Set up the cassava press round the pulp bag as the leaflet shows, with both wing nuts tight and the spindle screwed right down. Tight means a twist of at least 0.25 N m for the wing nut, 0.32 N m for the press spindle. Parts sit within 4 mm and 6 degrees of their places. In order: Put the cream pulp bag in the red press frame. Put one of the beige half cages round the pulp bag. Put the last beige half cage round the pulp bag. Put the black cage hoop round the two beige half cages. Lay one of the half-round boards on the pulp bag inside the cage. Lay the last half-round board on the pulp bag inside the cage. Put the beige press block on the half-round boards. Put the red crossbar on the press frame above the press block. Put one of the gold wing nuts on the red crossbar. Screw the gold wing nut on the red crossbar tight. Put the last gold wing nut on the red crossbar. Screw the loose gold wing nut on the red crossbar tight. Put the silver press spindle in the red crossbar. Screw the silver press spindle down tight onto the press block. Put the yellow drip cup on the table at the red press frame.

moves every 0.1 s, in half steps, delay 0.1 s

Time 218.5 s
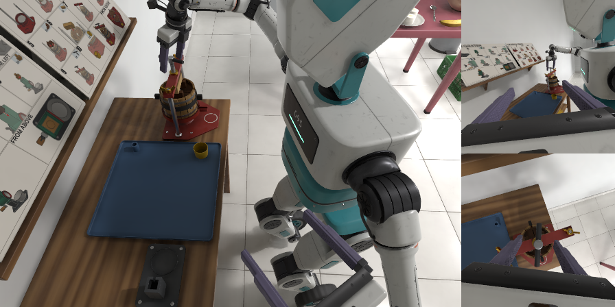C551 R444660488477596513548500587084e521621517 L519625308445507583584503555128e591683272

R505502497481490462500
R504502499489494475500
hold
hold
hold
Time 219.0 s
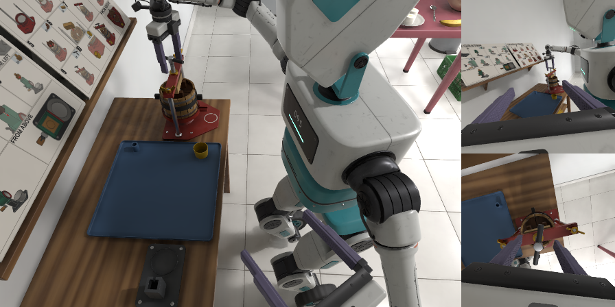C551 R445661487500600500543500590084e512615511 L519625308445507583584503555128e591683272

hold
hold
R499502502
hold
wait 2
R515498463499496502500
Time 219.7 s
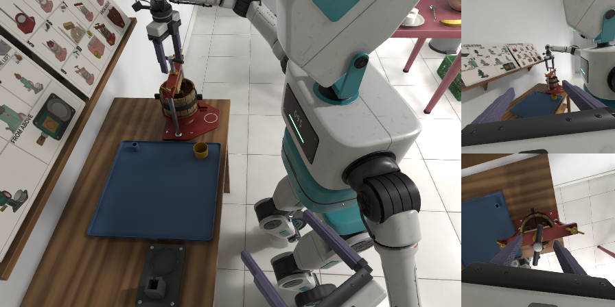C551 R445661488500600500543500590084e513616511 L519625308445507583584503555128e591683272

R528498427499490504500e506494502
R520498422501488504500
R501498435501488504500
R471500453499488504500
R450498467499488502500
